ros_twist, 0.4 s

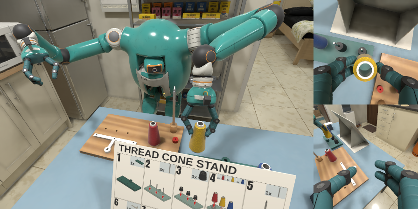R 555 -264 1128, 48 70 -53, 82 -57 0, 34, tips 0 -26 146, 12 25 147, -12 25 147. L 549 310 1000, 40 8 -91, 22 -98 1, 35, tips 0 26 145, 12 -25 147, -12 -28 146. Base. Camera 962 313 1409, -75 -27 -60, -30 95 -4

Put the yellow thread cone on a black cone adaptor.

right_twist: {linear: {x: 0.000, y: 0.000, z: 0.000}, angular: {x: 0.00, y: 0.00, z: 0.00}}
right_gripper: {position: 0.034}
right_thumb: {thumb_x: 0.000, thumb_y: 0.000, thumb_z: 0.000}
right_index: {index_x: 0.000, index_y: 0.000, index_z: 0.000}
right_middle: {middle_x: 0.000, middle_y: 0.000, middle_z: 0.000}
left_twist: {linear: {x: -0.001, y: 0.196, z: 0.020}, angular: {x: -0.01, y: 0.00, z: 0.23}}
left_gripper: {position: 0.020}
left_thumb: {thumb_x: 0.000, thumb_y: 0.000, thumb_z: 0.000}
left_index: {index_x: 0.000, index_y: 0.000, index_z: 0.000}
left_middle: {middle_x: 0.000, middle_y: 0.000, middle_z: 0.000}
cmd_vel: {linear: {x: 0.000, y: 0.000}, angular: {z: 0.000}}
